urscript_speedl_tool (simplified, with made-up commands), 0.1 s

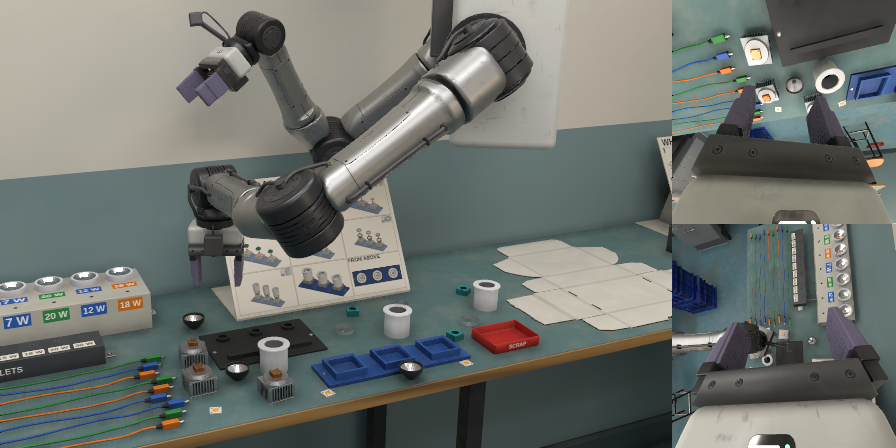R -258 253 1546, -67 60 -44, -49 10 87, 94. L -210 569 1413, 0 100 0, 100 0 0, 64. Base. Camera 746, 0 31 95, 100 -1 0

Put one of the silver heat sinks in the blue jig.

right: speedl(in_tool([0.000, 0.000, 0.000, 0.00, 0.00, 0.00]), a=5)
right: rq_move(0)
left: speedl(in_tool([0.017, -0.113, 0.203, -0.01, 0.00, -0.58]), a=5)
left: rq_move(81)
set_base([0.000, 0.000, 0.00])
